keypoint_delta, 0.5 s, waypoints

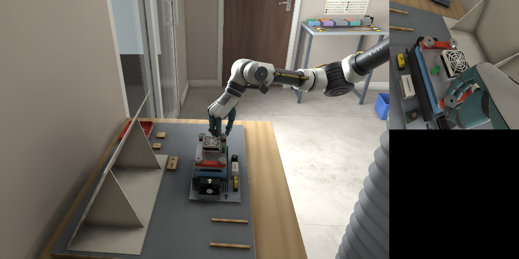R 84 513 810, 1 100 0, -79 0 -61, 18, tips 15 30 124, 24 63 126, 6 62 125, -10 40 66, -21 39 59. Base. Camera 1466, -1 52 85, 100 2 0

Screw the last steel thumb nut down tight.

R500500499490500471510500528t502514496i499493498m499493498r500500495l501501496 B500500500
